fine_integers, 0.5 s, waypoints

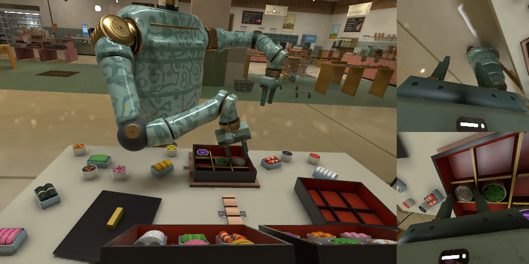R 435 -25 55, 26 24 -94, -70 -62 -35, 46. L 370 331 173, -2 0 -100, -13 -99 0, 59. Base. Camera 707 -640 447, -54 73 -42, 78 62 7
43450,-2496,5477,-25610,11455,-2039,4643,36999,33120,17274,-31341,1975,266,5871,0,0,0

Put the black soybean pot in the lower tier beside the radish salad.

42020,-5864,11117,-27191,12089,-973,4643,46318,25258,13228,-31142,4148,97,5871,-8,14,1
